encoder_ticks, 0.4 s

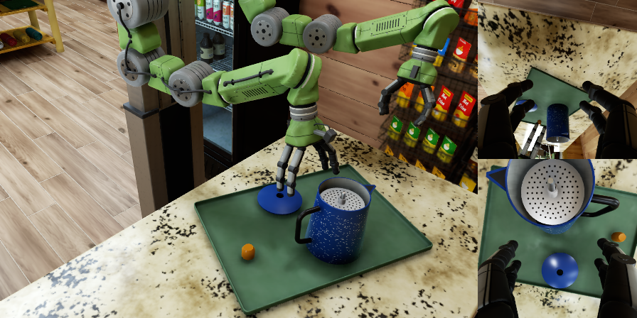R joints -10 -4 78 44 128 128 -115, 589 -129 142, 26 -5 -96, -22 -98 0, 126, tips 18 -70 147, 18 71 147, -18 71 147, -18 -71 147. L joints 10 37 45 33 138 152 -60, 648 215 191, 3 -34 -94, 100 8 0, 77, tips 18 47 147, 18 -46 147, -18 -46 147, -18 46 147. Torso joints 827. Base. Camera 962 -796 730, -54 60 -59, 74 68 2
1929,1998,2935,2545,3504,3509,739,126,18,-70,147,18,71,147,-18,71,147,-18,-71,147,2166,2470,2557,2419,3620,3782,1362,77,18,47,147,18,-46,147,-18,-46,147,-18,46,147,827,0,0,2048

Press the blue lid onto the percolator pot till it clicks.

1931,1954,2959,2507,3497,3589,700,126,18,-71,147,18,72,147,-18,72,147,-18,-72,147,2166,2471,2556,2419,3621,3782,1362,78,18,47,146,18,-47,146,-18,-47,146,-18,47,146,827,0,0,2048
